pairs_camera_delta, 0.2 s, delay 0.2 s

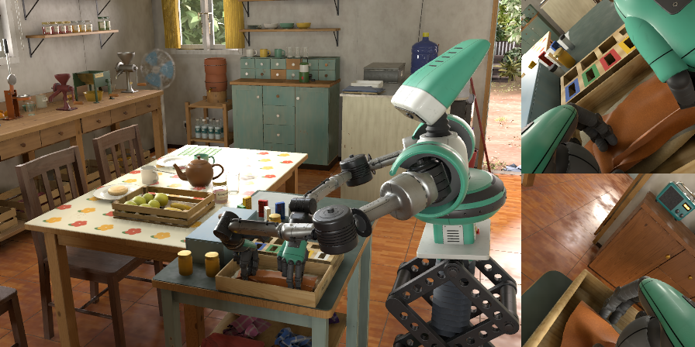R 106 312 1558, 2 96 30, -34 28 -90, 30, tips 15 25 124, 24 69 125, 6 71 125, -10 40 66, -21 39 59. L -36 299 1610, 2 96 29, -35 28 -89, 29, tips 15 -25 125, 24 -69 126, 6 -69 125, -10 -40 66, -22 -39 60. Base. Camera 1594, -2 -96 -29

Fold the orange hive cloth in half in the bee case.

R: position x=+0 y=+1 z=-3 rotation rx=+0.1 ry=-0.2 rz=-0.1 grip=-12 thumb thumb_x=+1 thumb_y=+11 thumb_z=-2 index index_x=-1 index_y=-5 index_z=-1 middle middle_x=+0 middle_y=-5 middle_z=-2 ring ring_x=+0 ring_y=+0 ring_z=-3 little little_x=+0 little_y=+0 little_z=-2 | L: position x=+0 y=+0 z=-1 rotation rx=+0.1 ry=+0.0 rz=+0.0 grip=+1 thumb thumb_x=+0 thumb_y=+0 thumb_z=+0 index index_x=+0 index_y=+0 index_z=+0 middle middle_x=+0 middle_y=+0 middle_z=+0 ring ring_x=+0 ring_y=+0 ring_z=+0 little little_x=+0 little_y=+0 little_z=+0 | base forward=+0 left=+0 turn_left=+0.0
